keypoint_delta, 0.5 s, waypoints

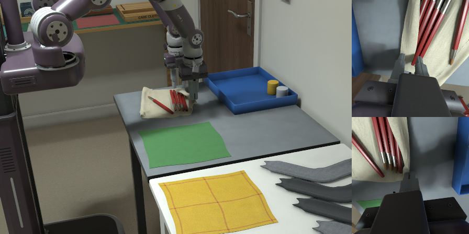R 32 706 1641, -1 100 4, 97 0 26, 2. L -23 718 1793, 1 100 -3, -97 0 -26, 26. Base. Camera 766, -2 43 90, 100 5 0

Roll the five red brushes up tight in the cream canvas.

R500504502504501501495501498 L496520499501499499501499499 B500500500
